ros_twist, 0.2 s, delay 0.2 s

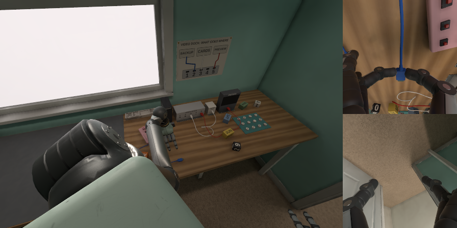R 466 -224 899, 35 -8 -93, 74 64 22, 85, tips 0 -52 145, 23 102 129, 0 50 147, -23 102 129. L 445 477 824, 21 -11 -97, 50 87 1, 13, tips 0 18 129, 23 -82 143, 0 -13 130, -23 -84 143. Base. Head 50 44. Camera 107 64 1554, 46 55 -70, 77 -64 0

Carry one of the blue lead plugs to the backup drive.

right_twist: {linear: {x: 0.000, y: 0.000, z: 0.000}, angular: {x: 0.00, y: 0.00, z: 0.00}}
right_gripper: {position: 0.085}
right_thumb: {thumb_x: 0.000, thumb_y: 0.000, thumb_z: 0.000}
right_index: {index_x: 0.000, index_y: 0.000, index_z: 0.000}
right_middle: {middle_x: 0.000, middle_y: 0.000, middle_z: 0.000}
right_ring: {ring_x: 0.000, ring_y: 0.000, ring_z: 0.000}
left_twist: {linear: {x: -0.069, y: 0.041, z: 0.179}, angular: {x: 0.39, y: -0.03, z: 0.92}}
left_gripper: {position: 0.000}
left_thumb: {thumb_x: 0.000, thumb_y: -0.013, thumb_z: -0.010}
left_index: {index_x: 0.000, index_y: 0.005, index_z: 0.002}
left_middle: {middle_x: 0.000, middle_y: 0.020, middle_z: -0.020}
left_ring: {ring_x: 0.000, ring_y: 0.006, ring_z: 0.004}
cmd_vel: {linear: {x: 0.000, y: 0.000}, angular: {z: 0.00}}
head: {pan: 0.00, tilt: 0.00}
